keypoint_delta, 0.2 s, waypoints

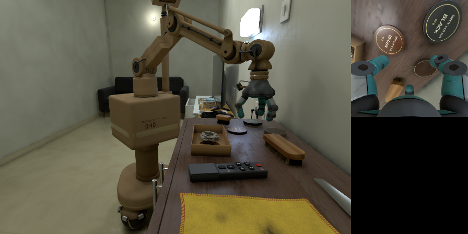R 296 170 682, 2 100 -5, 99 -3 -12, 88, tips 0 -55 119, 47 27 120, -47 27 120. Camera 1027, 0 26 97, 100 1 0

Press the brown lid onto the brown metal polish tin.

R461499510491499509500504508t500500500i501500500m499501500
